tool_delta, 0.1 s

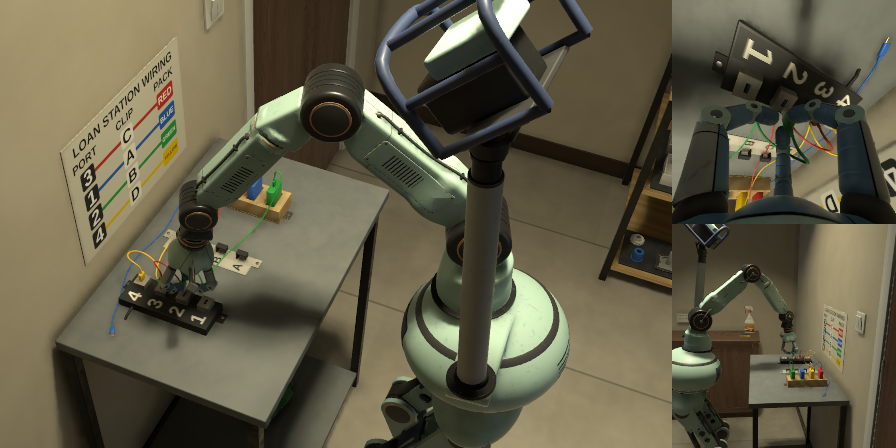R -238 1371 1182, -17 98 7, -91 -18 37, 15, tips 0 -15 132, 13 6 133, -15 7 133. Base. Camera 1435, 4 70 71, 100 -5 0

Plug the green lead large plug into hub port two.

R501500501499500501486t500500500i496500498m505499498
